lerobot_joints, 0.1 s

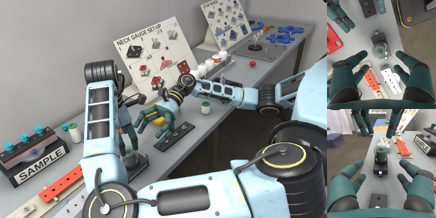R joints 42 8 -38 79 -91 66 -149, 513 115 91, -3 94 -34, 100 3 0, 76, tips 19 -46 131, 19 46 131, -19 46 131, -19 -46 131. L joints 72 47 -53 97 -98 109 -157, 502 226 141, 5 -10 -99, -93 36 -8, 59, tips 19 38 131, 19 -38 131, -19 -38 131, -19 38 131. Torso joints 646. Base. Camera 28 540 608, 58 -60 -56, -76 -65 -9
{"right_j1.pos": 41.9, "right_j2.pos": 8.2, "right_j3.pos": -37.8, "right_j4.pos": 78.9, "right_j5.pos": -91.3, "right_j6.pos": 66.0, "right_j7.pos": -148.8, "right_grip.pos": 68, "right_thumb_x.pos": 18.6, "right_thumb_y.pos": -46.1, "right_thumb_z.pos": 131.2, "right_index_x.pos": 18.6, "right_index_y.pos": 46.1, "right_index_z.pos": 131.0, "right_middle_x.pos": -18.6, "right_middle_y.pos": 46.1, "right_middle_z.pos": 131.0, "right_ring_x.pos": -18.6, "right_ring_y.pos": -46.1, "right_ring_z.pos": 131.0, "left_j1.pos": 72.1, "left_j2.pos": 46.8, "left_j3.pos": -52.6, "left_j4.pos": 97.2, "left_j5.pos": -97.8, "left_j6.pos": 109.0, "left_j7.pos": -156.6, "left_grip.pos": 53, "left_thumb_x.pos": 18.6, "left_thumb_y.pos": 37.9, "left_thumb_z.pos": 131.1, "left_index_x.pos": 18.6, "left_index_y.pos": -37.6, "left_index_z.pos": 131.1, "left_middle_x.pos": -18.6, "left_middle_y.pos": -37.6, "left_middle_z.pos": 131.1, "left_ring_x.pos": -18.6, "left_ring_y.pos": 37.9, "left_ring_z.pos": 131.1, "t1.pos": 645.8, "forward.pos": 0.0, "left.pos": 0.0, "turn_left.pos": 0.0}

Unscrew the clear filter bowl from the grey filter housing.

{"right_j1.pos": 41.8, "right_j2.pos": 8.2, "right_j3.pos": -37.8, "right_j4.pos": 79.0, "right_j5.pos": -91.3, "right_j6.pos": 66.0, "right_j7.pos": -148.7, "right_grip.pos": 68, "right_thumb_x.pos": 18.6, "right_thumb_y.pos": -46.3, "right_thumb_z.pos": 131.2, "right_index_x.pos": 18.6, "right_index_y.pos": 46.0, "right_index_z.pos": 130.7, "right_middle_x.pos": -18.6, "right_middle_y.pos": 46.0, "right_middle_z.pos": 130.7, "right_ring_x.pos": -18.6, "right_ring_y.pos": -46.0, "right_ring_z.pos": 130.7, "left_j1.pos": 78.2, "left_j2.pos": 42.4, "left_j3.pos": -61.5, "left_j4.pos": 92.3, "left_j5.pos": -98.3, "left_j6.pos": 110.3, "left_j7.pos": -158.6, "left_grip.pos": 54, "left_thumb_x.pos": 18.6, "left_thumb_y.pos": 37.6, "left_thumb_z.pos": 131.1, "left_index_x.pos": 18.6, "left_index_y.pos": -38.2, "left_index_z.pos": 131.1, "left_middle_x.pos": -18.6, "left_middle_y.pos": -38.2, "left_middle_z.pos": 131.1, "left_ring_x.pos": -18.6, "left_ring_y.pos": 38.2, "left_ring_z.pos": 131.1, "t1.pos": 646.0, "forward.pos": -0.1, "left.pos": -0.1, "turn_left.pos": 0.0}
